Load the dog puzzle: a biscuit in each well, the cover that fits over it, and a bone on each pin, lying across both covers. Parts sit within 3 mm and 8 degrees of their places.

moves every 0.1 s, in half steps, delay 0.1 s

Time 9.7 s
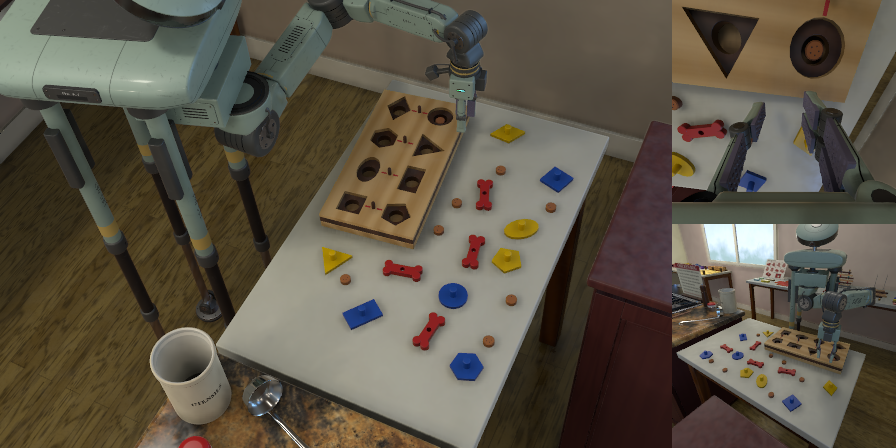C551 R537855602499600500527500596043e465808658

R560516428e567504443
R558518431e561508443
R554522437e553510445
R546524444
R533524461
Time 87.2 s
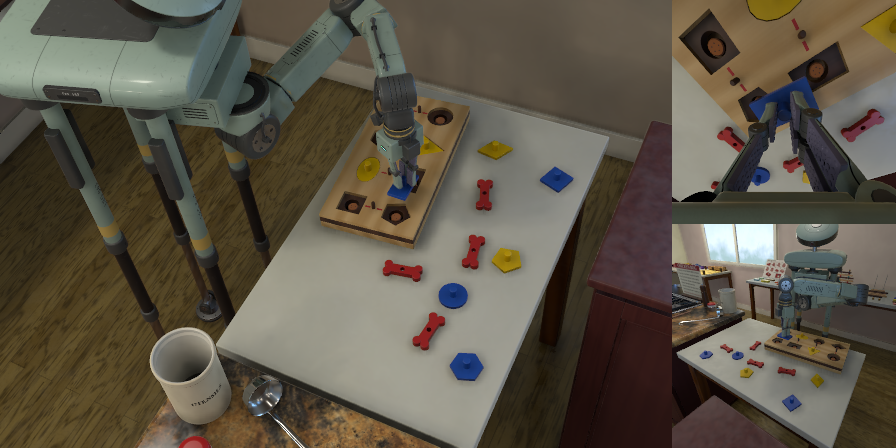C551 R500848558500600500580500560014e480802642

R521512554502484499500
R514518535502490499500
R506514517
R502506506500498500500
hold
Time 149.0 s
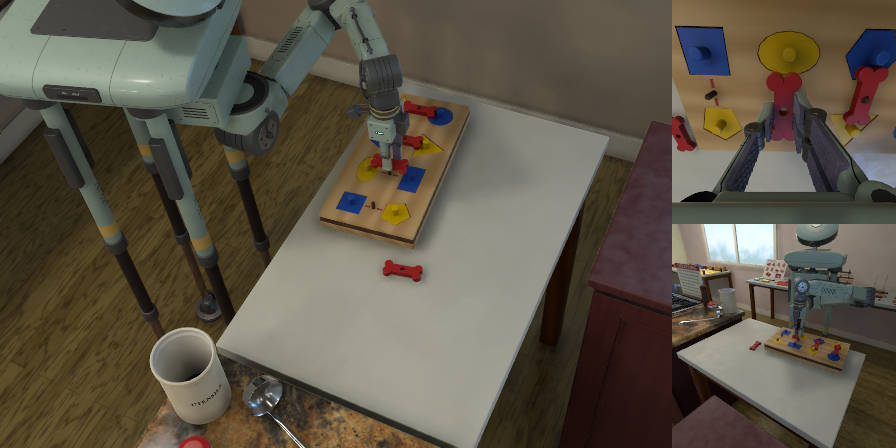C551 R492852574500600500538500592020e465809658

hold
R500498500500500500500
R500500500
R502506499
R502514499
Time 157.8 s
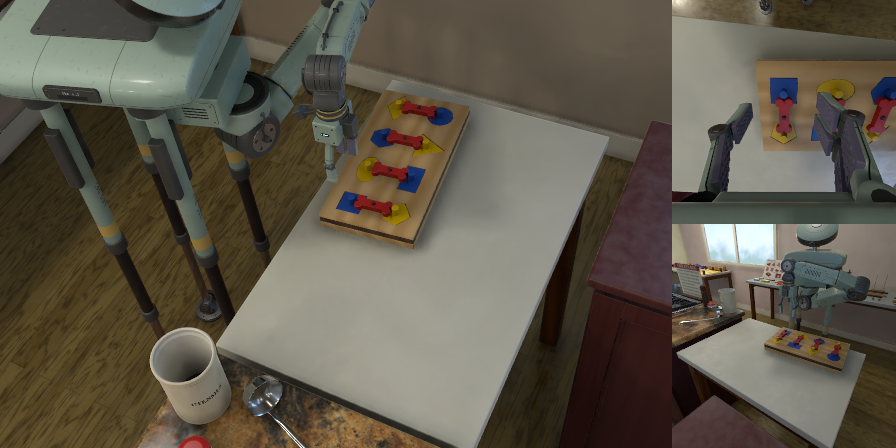C551 R465832557501600500539500592075e476796643

R465494514501500502540
R482500508
hold
hold
hold
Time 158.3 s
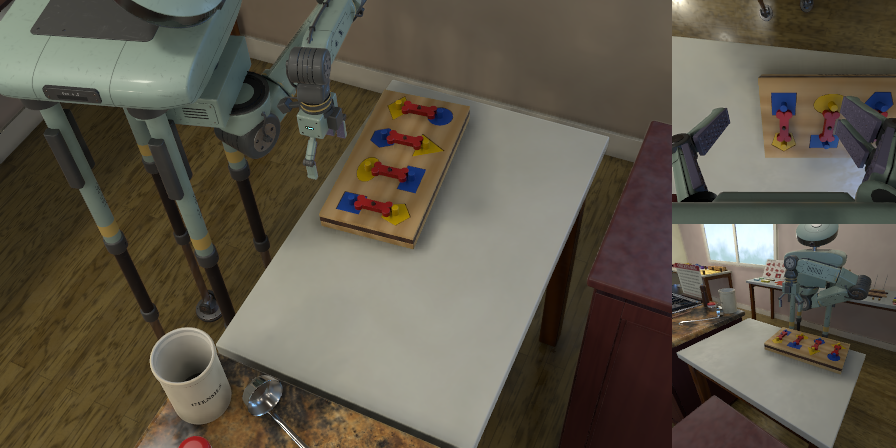C551 R459831559500600500539500592119e473795645

hold
hold
hold
hold
hold
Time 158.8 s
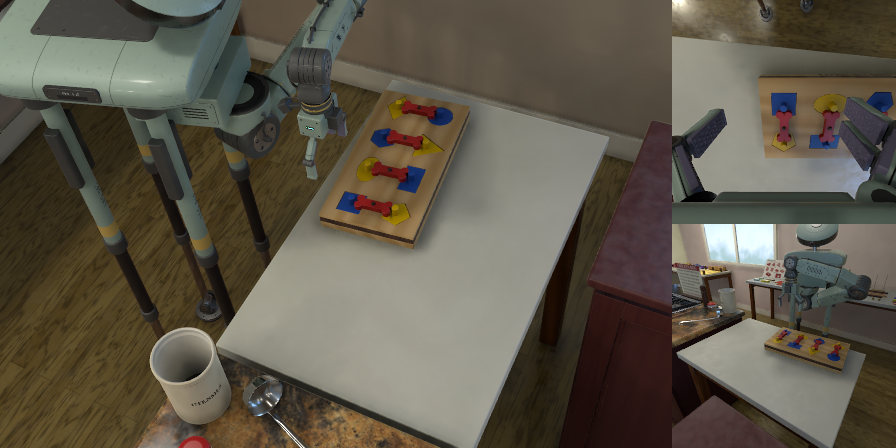C551 R459831559500600500539500592120e473795645

hold
hold
hold
hold
hold
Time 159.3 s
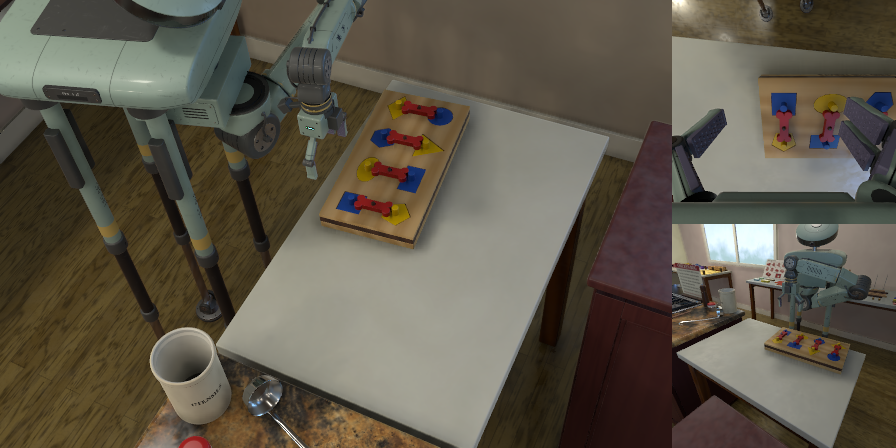C551 R459831559500600500539500592120e473795645

done
